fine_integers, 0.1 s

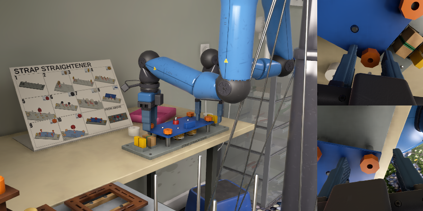R 230 -45 55, 0 0 -100, -99 -10 0, 72. L 380 145 54, 0 0 -100, -11 99 0, 42. Base. Camera -185 1143 404, 46 -86 -24, -88 -47 0
23034,-4489,5471,23322,-21023,-73,7196,37979,14460,5444,1703,-31358,54,4213,0,0,0

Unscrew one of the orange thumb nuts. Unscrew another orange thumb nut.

23043,-4485,5418,23332,-21022,-69,3196,37903,14412,5435,1704,-31361,55,213,9,-9,-1
